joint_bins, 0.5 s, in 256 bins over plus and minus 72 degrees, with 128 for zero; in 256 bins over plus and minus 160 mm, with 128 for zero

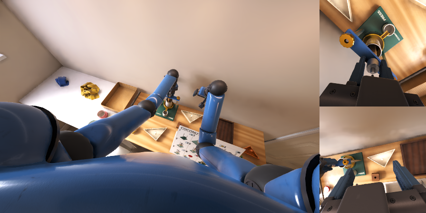R joints -1 15 120 0 -110 15, 553 -207 367, 42 0 -91, -22 -97 -11, 94. L joints -21 44 47 0 -91 -135, 640 7 228, 0 0 -100, -42 91 0, 36. Torso joints 833. Base. Camera 96 10 962, 49 8 -87, 15 -99 0

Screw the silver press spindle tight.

128 128 128 128 128 128 255 128 128 128 128 128 211 97 128 128 128 128
